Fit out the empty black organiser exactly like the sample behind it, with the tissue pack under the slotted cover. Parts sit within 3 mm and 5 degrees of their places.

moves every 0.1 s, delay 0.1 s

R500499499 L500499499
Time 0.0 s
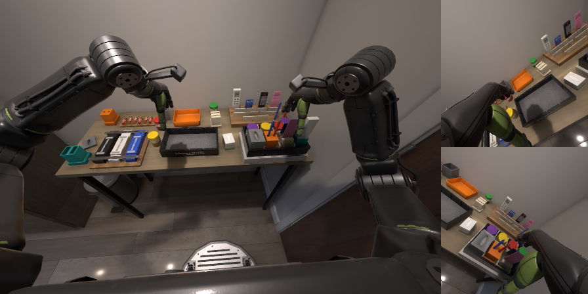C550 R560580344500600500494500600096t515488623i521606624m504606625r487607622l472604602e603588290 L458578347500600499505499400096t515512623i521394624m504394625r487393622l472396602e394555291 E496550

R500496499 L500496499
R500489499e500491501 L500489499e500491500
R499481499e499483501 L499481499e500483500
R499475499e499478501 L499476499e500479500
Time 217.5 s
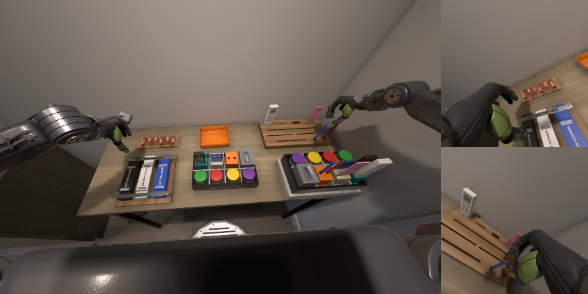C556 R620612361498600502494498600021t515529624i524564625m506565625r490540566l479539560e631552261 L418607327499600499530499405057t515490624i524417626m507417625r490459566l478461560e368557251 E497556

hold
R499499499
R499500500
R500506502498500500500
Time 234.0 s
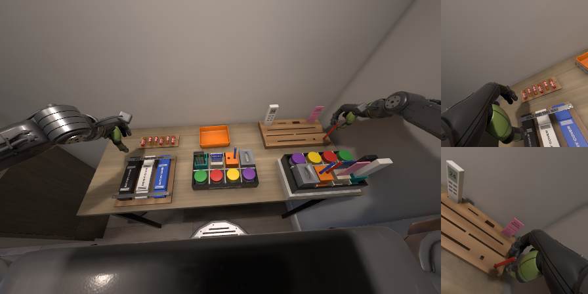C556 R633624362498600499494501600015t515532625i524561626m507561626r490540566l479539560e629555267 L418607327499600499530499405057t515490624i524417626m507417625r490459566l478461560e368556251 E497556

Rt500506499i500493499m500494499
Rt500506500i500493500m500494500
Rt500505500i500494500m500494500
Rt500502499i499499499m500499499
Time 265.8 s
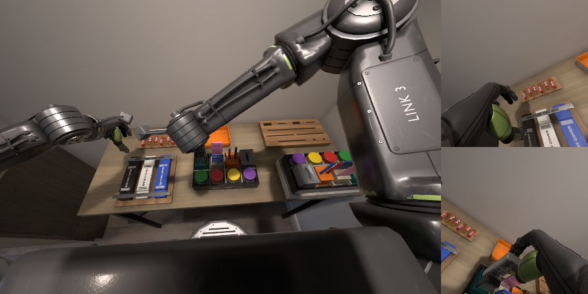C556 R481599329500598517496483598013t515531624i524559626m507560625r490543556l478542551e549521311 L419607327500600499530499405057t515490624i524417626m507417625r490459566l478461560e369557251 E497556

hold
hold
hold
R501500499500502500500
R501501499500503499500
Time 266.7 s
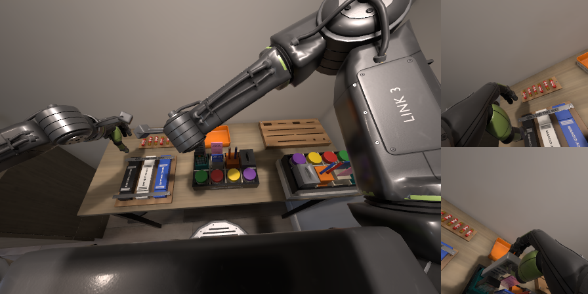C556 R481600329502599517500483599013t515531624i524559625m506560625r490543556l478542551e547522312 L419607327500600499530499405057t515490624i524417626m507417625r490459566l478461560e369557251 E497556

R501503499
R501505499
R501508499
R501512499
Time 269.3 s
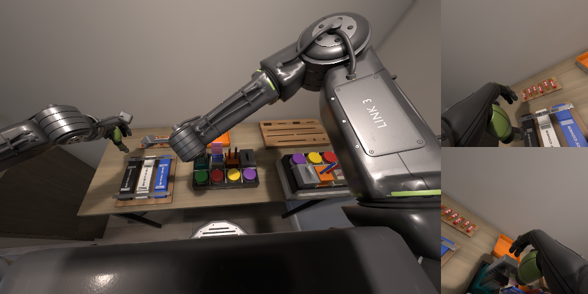C556 R481608329502599517501483599025t515527624i524567625m506567625r490541563l478540557e547530314 L419607327500600499530499405057t515490624i524417626m507417625r490459566l478461560e369557251 E497556

R528476503r500500501e531481496
R541479504e543482494
R550482505e552486491
R553484505e555489487
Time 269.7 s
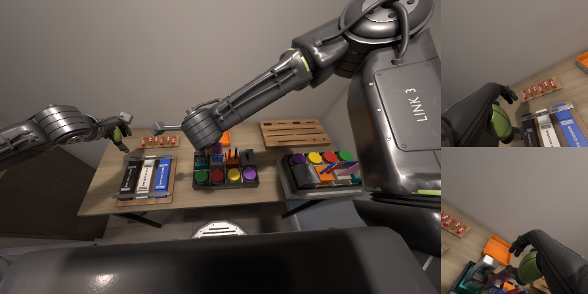C556 R492598331502599517501483599025t515527624i524567625m506567625r490540566l479539559e560523312 L419607327500600499530499405057t515490624i524417626m507417625r490459566l478461560e369557251 E497556

R552485505e556491483
R551484506e556493477
R551484506
R550484505
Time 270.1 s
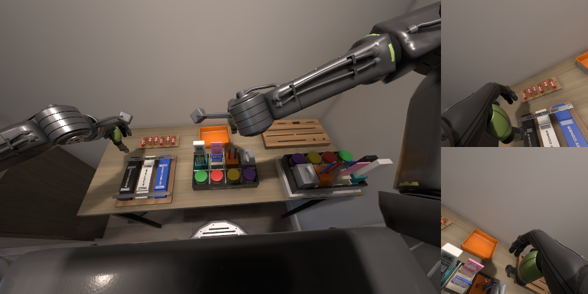C556 R515591333502599517501483599025t515527624i524567625m506567625r490540566l479539559e585519304 L418607327500600499530499405057t515490624i524417626m507417625r490459566l478461560e369557251 E497556

R547486504
R537495503e535507474
R524503502
R511503501
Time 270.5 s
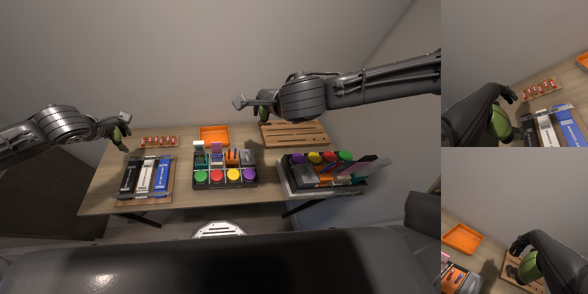C556 R534586336502599517501483599025t515527624i524567625m506567625r490540566l479539559e607521291 L418607327500600499530499405057t515490624i524417626m507417625r490459566l478461560e368557251 E497556

hold
hold
hold
hold
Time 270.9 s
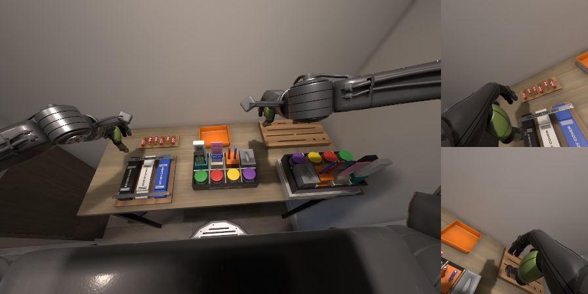C556 R537587336502599517501483599025t515527624i524567625m506567625r490540566l479539559e610522289 L418607327500600499530499405057t515490624i524417626m507417625r490459566l478461560e369557251 E497556

hold
R497496497500496500500t500487500i500512500m500513500
R493493495499492499500t500483500i500517500m500517500
R490498492498487499500
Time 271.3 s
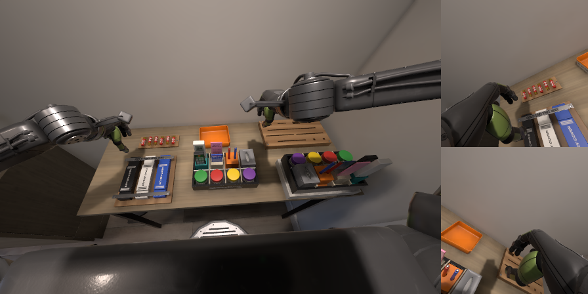C556 R536586335502599516497484599036t515522624i524573626m506573625r490540566l479539559e609522289 L418607327500600499530499405057t515490624i524417626m507417625r490459566l478461560e369557251 E497556

R487505490498484499500t500492500
R486508489498482499500
R485508490498482499500e502503501
R485508490498482499500e501500501
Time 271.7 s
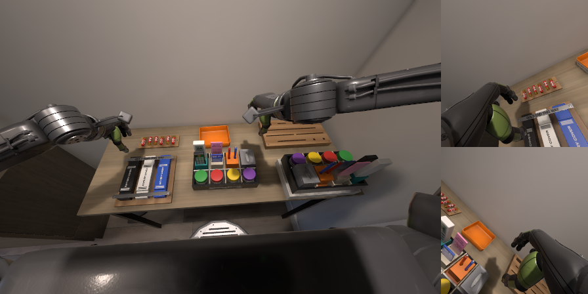C556 R530589332500599513472487595059t515510624i524584625m506584625r490540566l479539559e611523288 L418607327500600499530499405057t515490624i524417626m507417625r490459566l478461560e369557251 E497556

R485508490497481499500
R485508490497482499500
R485508489498482499500
R485508489498482500500
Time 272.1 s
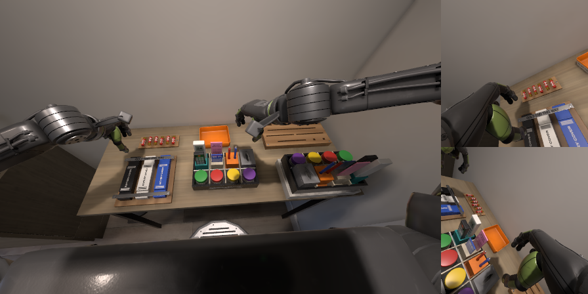C556 R523593328499600509447492584059t515510624i524584625m506584625r490540566l479539559e610524289 L418607327500600499530499405057t515490624i524417626m507417625r490459566l478461560e369557251 E497556

R485509489498481500500
R486509490498481499500
R487508490498482499500e490495507
R487508490499482499500
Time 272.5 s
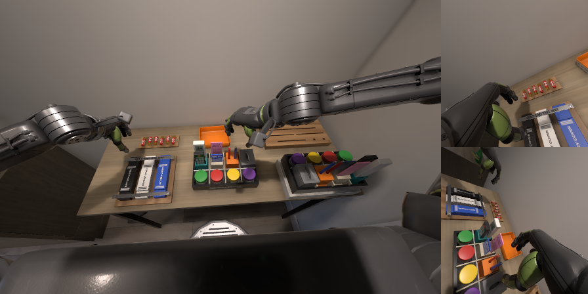C556 R516597323498600506425495565059t515510624i524584625m506584625r490540566l479539559e608525292 L418607327500600499530499405057t515490624i524417626m507417625r490459566l478461560e369557251 E497556

R488508491499482499500
R489508491499482499500
R490508492500481500500
R491508492500481500500e494508508
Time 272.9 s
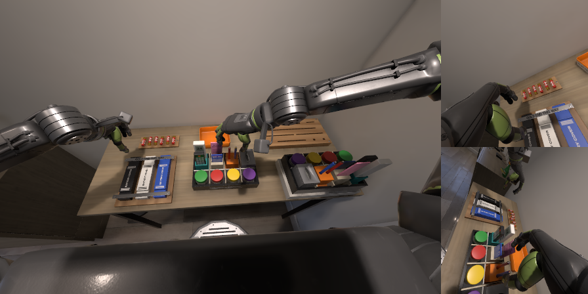C556 R510601320499600504409497542059t515510624i524584625m506584625r490540566l479539559e603523296 L418607327500600499530499405057t515490624i524417626m507417625r490459566l478461560e369557251 E497556

R492508492501481500500e494513509
R493509492501481500500
R493509492501481500500
R493508492502482500500
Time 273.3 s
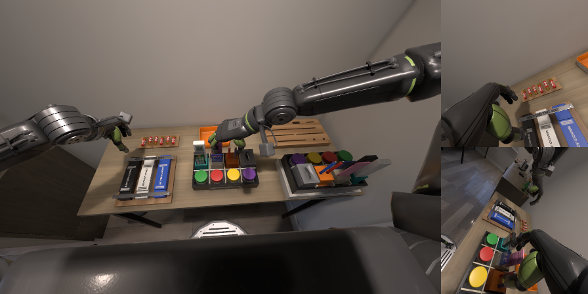C556 R506605317498600504401498514059t515510624i524584625m506584625r490540566l479539559e600527299 L418607327500600499530499405057t515490624i524417626m507417625r490459566l478461560e369557251 E497556

R494508493502482500500
R495508493502481501500
R496508493502481501500
R497508494503481501500
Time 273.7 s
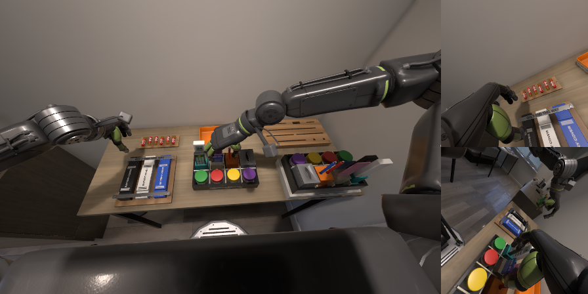C556 R503609314497600506401497490059t515510624i524584625m506584625r490540566l479539559e598534303 L418607327500600499530499405057t515490624i524417626m507417625r490459566l478461560e369557251 E497556

R497509495503481501500
R498509495503482501500
R498508494503482501500
R497508494503482501500e492512506
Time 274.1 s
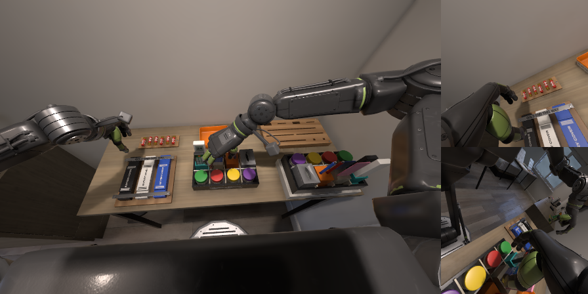C556 R501613312494599509407497462059t515510624i524584625m506584625r490540566l479539559e596543306 L418607327500600499530499405057t515490624i524417626m507417625r490459566l478461560e369557250 E497556

R497508495503481501500e489511507
R497509495503481501500
R497511495503482501500
R498518494503483501500
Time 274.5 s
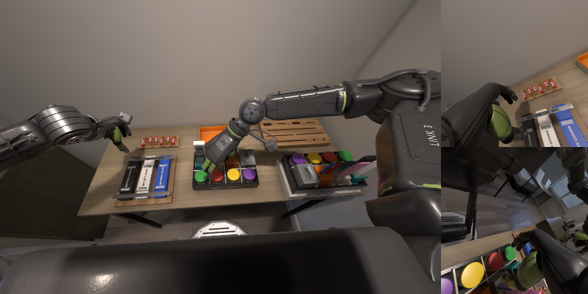C556 R499617310490599511422499437059t515510624i524584625m506584625r490540566l479539559e592548309 L418607327500600499530499405057t515490624i524417626m507417625r490459566l478461560e369557251 E497556

R498523495503484501500
R499525497502490501500
R500523498500496500500e492511503
R501513499500499500500e494505502
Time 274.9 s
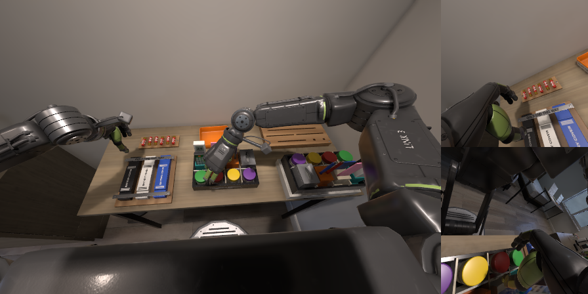C556 R498628309486598511438500421059t515510624i524584625m506584625r490540566l479539559e587556311 L418607327500600499530499405057t515490624i524417626m507417625r490459566l478461560e369557250 E497556

hold
hold
hold
R501507499
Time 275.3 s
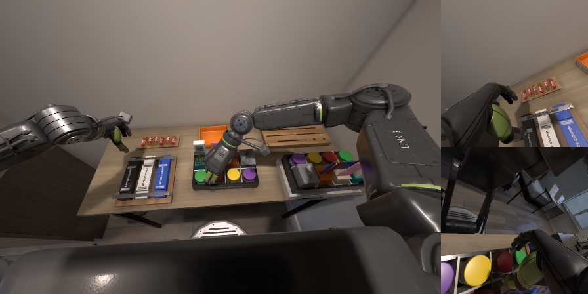C556 R498630309486598511439501421059t515510624i524584625m506584625r490540566l479539559e586557311 L418607327500600499530499405057t515490624i524417626m507417625r490459566l478461560e369557251 E497556

R501514499
R501515499
R501512499
R501507499
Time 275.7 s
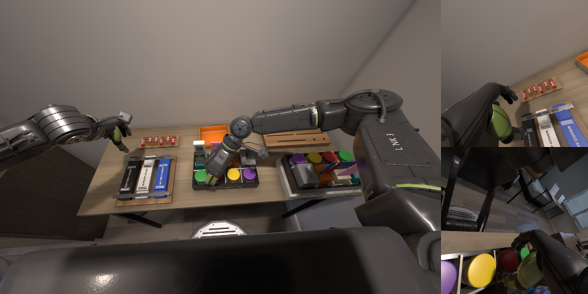C556 R498636309486598511439501421059t515510624i524584625m506584625r490540566l479539559e586561311 L418607327500600499530499405057t515490624i524417626m507417625r490459566l478461560e369557250 E497556

hold
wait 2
Rt500506500i500495500m500495500
hold
Ri500495500m500495500
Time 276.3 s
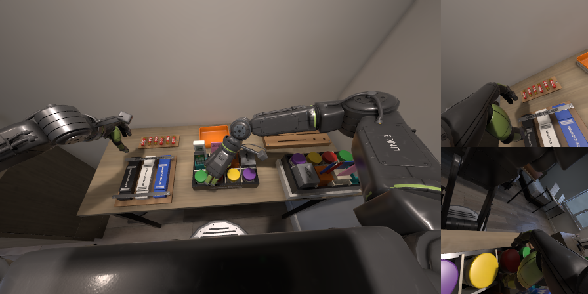C556 R498637309486598512439501421057t515511624i524583625m506583625r490540566l479539559e585562311 L418607327500600499530499405057t515490624i524417626m507417625r490459566l478461560e369557251 E497556

Rt500504500i500495500m500495500
Rt500504500i500495500m500495500
Rt500499500i500495500m500499500
Rt500503500i500499500m500499500
Rt501510499i499497499m500496499r500500498l500501499
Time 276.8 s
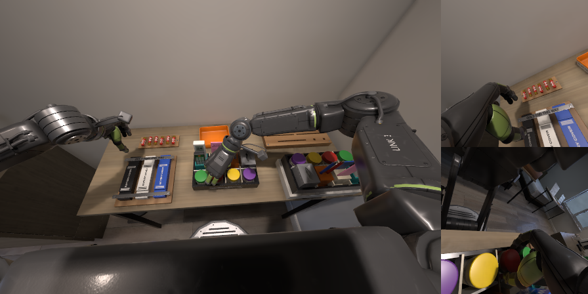C556 R498637309486598512439501421046t515515624i524576626m506577625r490540566l479539559e585562311 L418607327500600499530499405057t515490624i524417626m507417625r490459566l478461560e369557251 E497556

Rt501518498i499494499m500493498r500500497l501500497
Rt501518497i499492499m500492498
R501499499500500501500t501518497i499490499m500490498r500500497l501501497
Rr500500497l501500497
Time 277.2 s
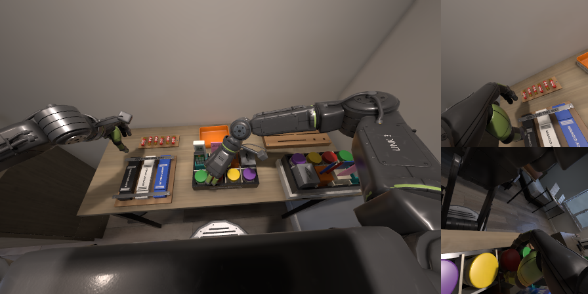C556 R498637309486598512439501421044t515517624i524576625m506576625r490540564l479539557e585562311 L418607327500600499530499405057t515490624i524417626m507417625r490459566l478461560e369557251 E497556

hold
Rr500500497l500500498
hold
R500499499
R500497499i499491498r500501498l500501498
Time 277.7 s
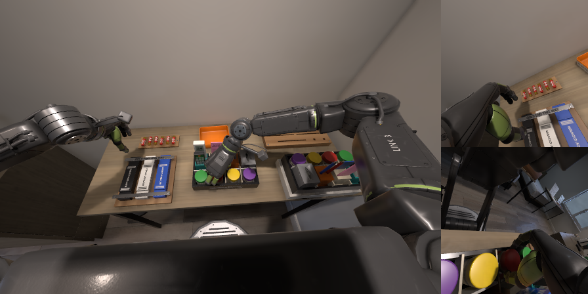C556 R498637309485598511439500421043t515517624i524575626m506576626r490540559l479540553e586562311 L418607327500600499530499405057t515490624i524417626m507417625r490459566l478461560e369557251 E497556

R502497499
R503498500
R503499501r499501499l500501499
R502500500
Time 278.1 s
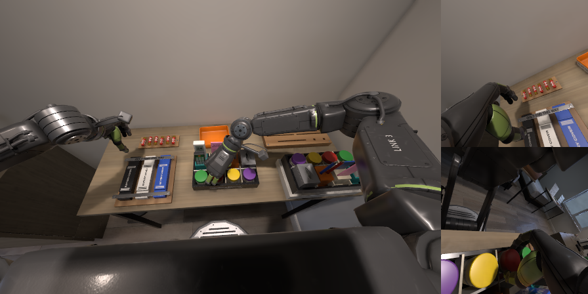C556 R498637309485598511439500421043t515517625i524575625m507576626r491541557l479541552e586562311 L418607327500600499530499405057t515490624i524417626m507417625r490459566l478461560e369557251 E497556

hold
R501500499r500501499
R501500499
hold
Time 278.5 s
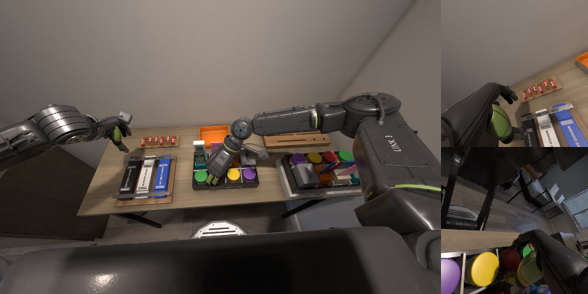C556 R499637309485598511439500421043t515517625i524575625m506576626r490542556l478541551e586562311 L418607327500600499530499405057t515490624i524417626m507417625r490459566l478461560e369557250 E497556

hold
Rt501509499i500496500m500495499
R501498499t501500500i500500501m500499500
Rt500498500i500502500m500502500
R501497499t500496500i500504500m500504500
R501489499t499494500i500507499m500507500r500499502l500499501
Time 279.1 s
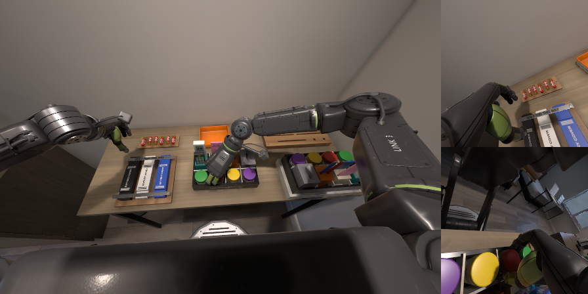C556 R499637309485598511439500421047t515515625i524577626m507577626r490542556l478541551e586562311 L418607327500600499530499405057t515490624i524417626m507417625r490459566l478461560e369557250 E497556

R502478500r500497503l501497503e502484501
R505467501t500498500m500503500r500499506l500498505
R509459502r500499504
R517456506r500500503l500500502
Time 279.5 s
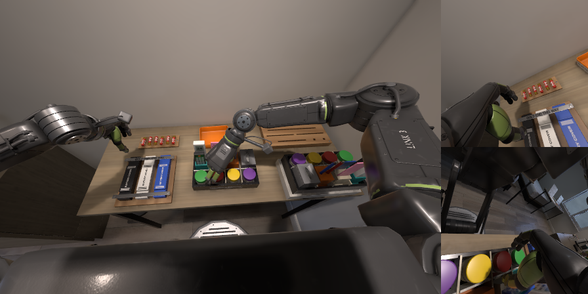C556 R500626309485598512439500421058t515510625i524583625m507583626r490540561l478539555e588556311 L418607327500600499530499405057t515490624i524417626m507417625r490459566l478461560e369557250 E497556

R526456510r500500502l501500502
R532461512r500500502e525481485
R535464513500500499500r500500502e526482483
R537464514r500500502l500500502e524484482
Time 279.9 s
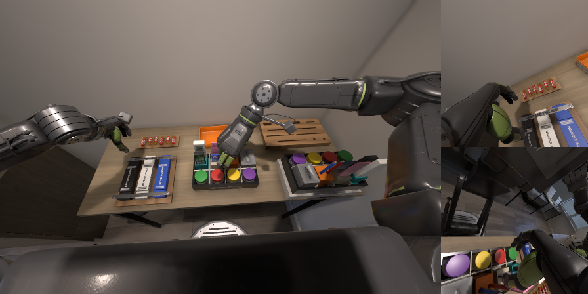C556 R511608314485598512438500421058t515511625i524583625m507583626r490540563l479539557e598548305 L418607327500600499530499405057t515490624i524417626m507417625r490459566l478461560e369557251 E497556

R537464514r500500502
R536466514r500500502l500500502
R534469513
R527481510
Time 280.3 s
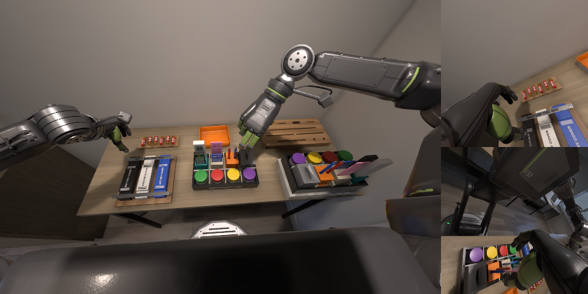C556 R527592320485598512438500421058t515511625i524583625m507583626r490540566l478539559e608542297 L418607327500600499530499405057t515490624i524417626m507417625r490459566l478461560e369557251 E497556

R518493506
R508499503
hold
hold
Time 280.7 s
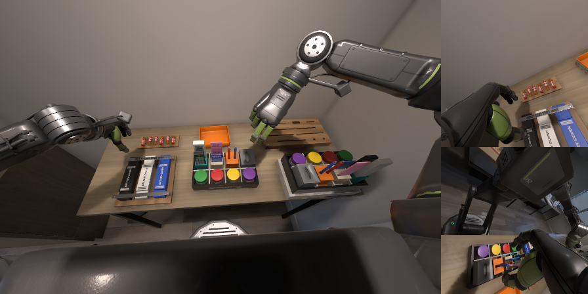C556 R534589323485598511438500421058t515511625i524583625m507583626r490540566l479539560e611541294 L418607327500600499530499405057t515490624i524417626m507417625r490459566l478461560e368557251 E497556

hold
hold
hold
hold
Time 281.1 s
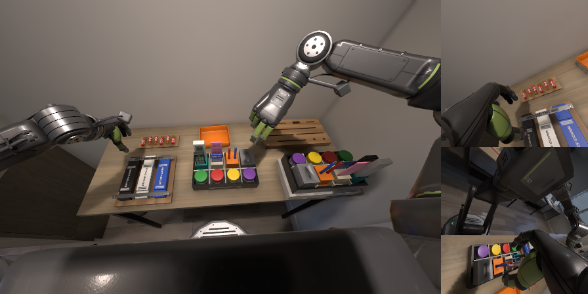C556 R534589323486598511438500421058t515511625i524583625m507583626r490540566l479539560e611541294 L418607327500600499530499405057t515490624i524417626m507417625r490459566l478461560e369557251 E497556

hold
hold
hold
hold
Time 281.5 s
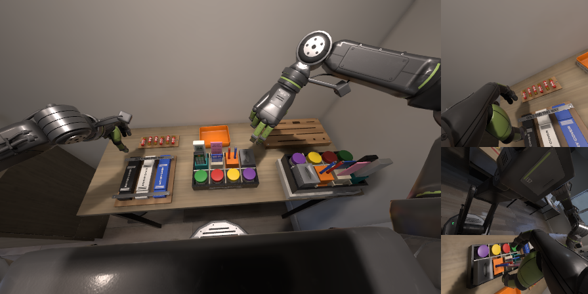C556 R534589323486598511438500421058t515511625i524583625m507583626r490540566l479539560e611541294 L418607327500600499530499405057t515490624i524417626m507417625r490459566l478461560e369557251 E497556

done
